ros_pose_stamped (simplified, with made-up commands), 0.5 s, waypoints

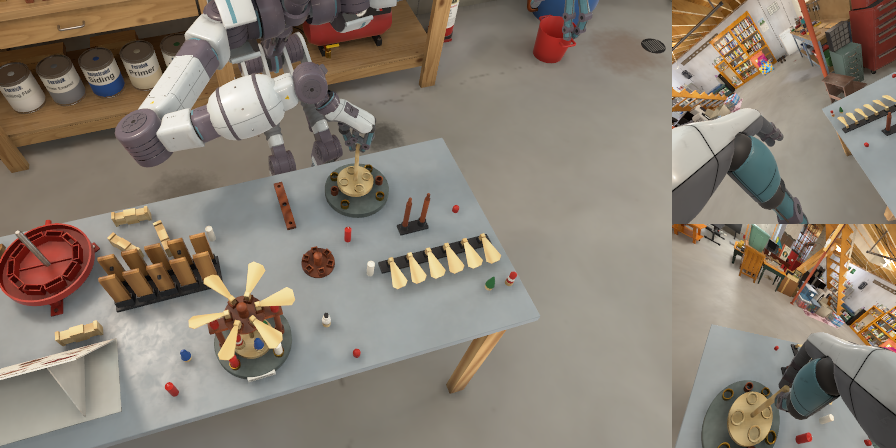R 610 -16 215, 3 3 -100, 64 77 4, 0, tips 21 45 153, 24 72 155, 9 56 78. L 643 509 494, 0 0 -100, -100 0 0, 119, tips 21 14 152, 30 -130 154, 6 -130 154. Base. Camera 1475 -479 1299, -50 23 -83, 42 91 0
right_pose: {position: {x: 0.6097, y: -0.0163, z: 0.2148}, orientation: {x: 0.339, y: 0.941, z: 0.018, w: 0.008}}
right_gripper: {position: 0.0000}
right_thumb: {thumb_x: 0.0211, thumb_y: 0.0446, thumb_z: 0.1532}
right_index: {index_x: 0.0241, index_y: 0.0717, index_z: 0.1549}
right_middle: {middle_x: 0.0090, middle_y: 0.0563, middle_z: 0.0782}
left_pose: {position: {x: 0.6426, y: 0.5095, z: 0.4939}, orientation: {x: 0.707, y: -0.707, z: -0.001, w: 0.000}}
left_gripper: {position: 0.1190}
left_thumb: {thumb_x: 0.0214, thumb_y: 0.0137, thumb_z: 0.1519}
left_index: {index_x: 0.0299, index_y: -0.1296, index_z: 0.1536}
left_middle: {middle_x: 0.0058, middle_y: -0.1302, middle_z: 0.1545}
base: {forward: 0.0000, left: 0.0000, turn_left: 0.000}

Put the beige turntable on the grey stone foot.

right_pose: {position: {x: 0.6082, y: -0.0128, z: 0.2134}, orientation: {x: 0.333, y: 0.943, z: 0.019, w: 0.007}}
right_gripper: {position: 0.0005}
right_thumb: {thumb_x: 0.0222, thumb_y: 0.0531, thumb_z: 0.1508}
right_index: {index_x: 0.0250, index_y: 0.0628, index_z: 0.1520}
right_middle: {middle_x: 0.0090, middle_y: 0.0563, middle_z: 0.0781}
left_pose: {position: {x: 0.6422, y: 0.5098, z: 0.4944}, orientation: {x: 0.707, y: -0.707, z: -0.001, w: 0.000}}
